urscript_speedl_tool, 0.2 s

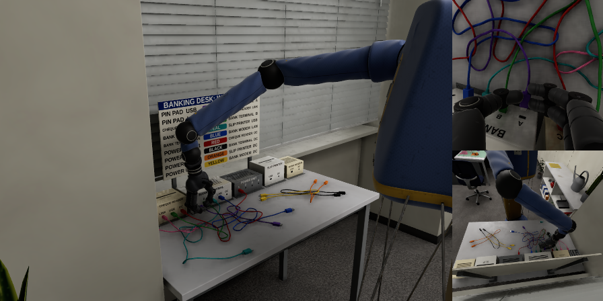R -112 684 1395, 14 98 14, -68 19 -70, 7, tips 0 -19 159, 15 9 161, -15 12 162. Camera 721, -1 29 96, 100 2 0

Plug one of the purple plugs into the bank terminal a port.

speedl(in_tool([0.035, -0.016, -0.056, 0.00, -0.04, -0.18]), a=5)
rq_move(255)
set_thumb([0.000, 0.000, 0.000])
set_index([0.000, 0.000, 0.000])
set_middle([0.000, 0.000, 0.000])
